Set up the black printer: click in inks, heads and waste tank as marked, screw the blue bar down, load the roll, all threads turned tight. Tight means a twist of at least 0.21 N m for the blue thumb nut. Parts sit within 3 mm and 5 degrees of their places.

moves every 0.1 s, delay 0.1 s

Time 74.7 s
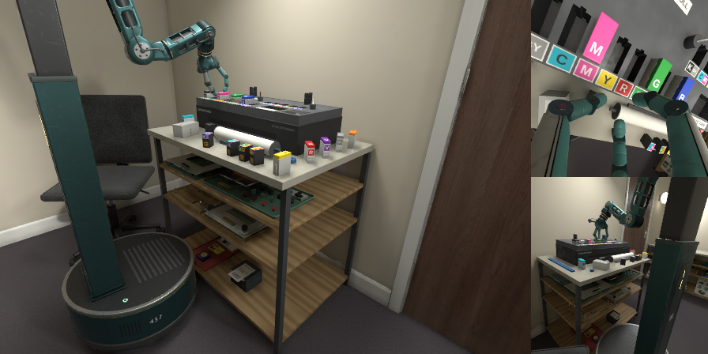C522 R445536576536593508574477437043t500471653i526515653m474515653e384497524

R478511504496467489500
R479511505496467488500
R479511505496467488500
R480511505496467489500
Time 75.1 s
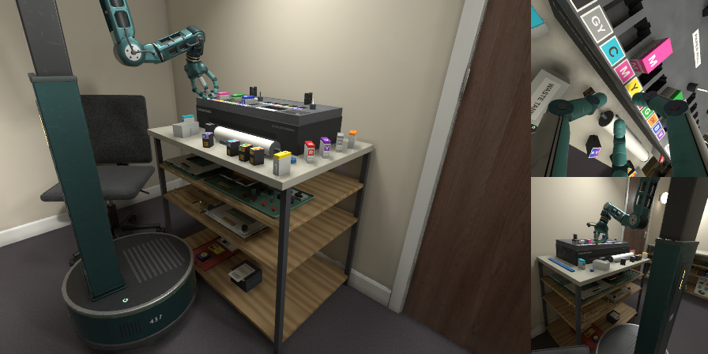C522 R436540578544587521589460479043t500471653i526515653m474515653e377498520

R481511505495466489500
R482511505494466489500
R483510506494467489500
R484510507493467490500
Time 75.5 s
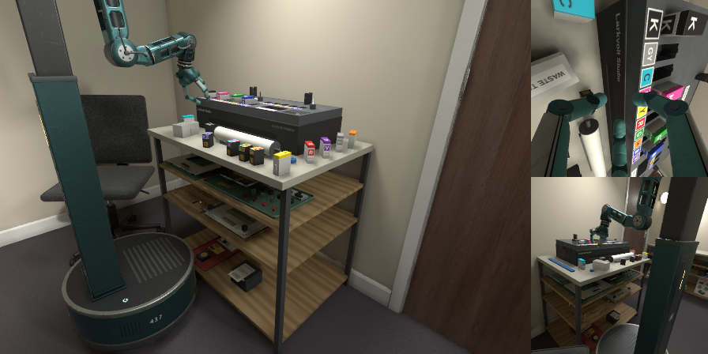C522 R429544581544583536581447525043t500471653i526515653m474515653e373499517

R485510507492466491500
R486510508491466491500
R487508508491467491500
R487507509490467492500
